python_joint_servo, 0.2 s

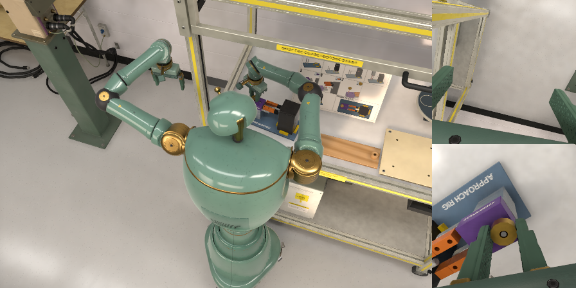R joints 100 -1 -105 67 -106 94 -111, 493 43 130, 0 0 -100, 51 86 0, 27. L joints 154 76 -132 115 153 -125 80, 350 397 289, 0 0 -100, 0 100 0, 110. Torso joints 427. Base. Camera -640 -198 1539, 50 21 -84, 28 -96 -7
right.servo_j([1.740, -0.025, -1.829, 1.161, -1.855, 1.645, -1.943])
right.gripper.move(0.027)
left.servo_j([2.683, 1.329, -2.297, 2.013, 2.667, -2.186, 1.397])
left.gripper.move(0.110)
torso.move(0.427)
base.move(0.000, 0.000, 0.000)

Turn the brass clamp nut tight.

right.servo_j([1.728, -0.025, -1.807, 1.161, -1.885, 1.664, -1.474])
right.gripper.move(0.000)
left.servo_j([2.683, 1.331, -2.297, 2.013, 2.667, -2.187, 1.396])
